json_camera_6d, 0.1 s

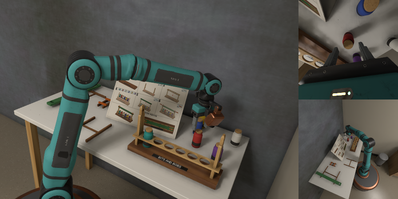R 249 131 1177, -10 89 44, 88 -13 45, 63. Camera 735, 10 -89 -44
{"arm": {"position": [0.249, 0.131, 1.177], "rotation": [-0.459, -0.432, 0.776, 0.883, -0.126, 0.452], "gripper": 0.063}}

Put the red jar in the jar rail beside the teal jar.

{"arm": {"position": [0.249, 0.134, 1.179], "rotation": [-0.459, -0.431, 0.777, 0.883, -0.128, 0.451], "gripper": 0.063}}
